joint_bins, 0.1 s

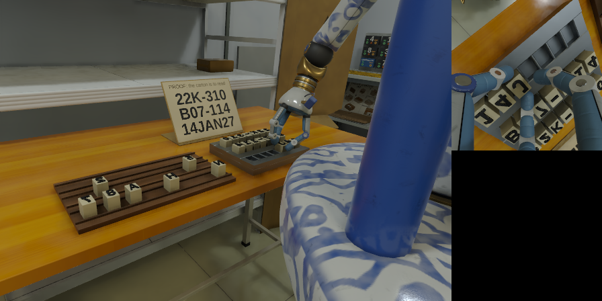R joints 15 50 25 100 3 45 -61, 478 122 54, -23 34 -91, 47 86 21, 30, tips 0 -27 146, 16 9 144, -21 13 147. Torso joints 519. Base. Camera -266 293 315, 93 -3 -37, -2 -100 5

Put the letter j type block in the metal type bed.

128 126 129 129 128 130 128 54 128 128 128 128 128 128 128 128 128 128 128 128 128
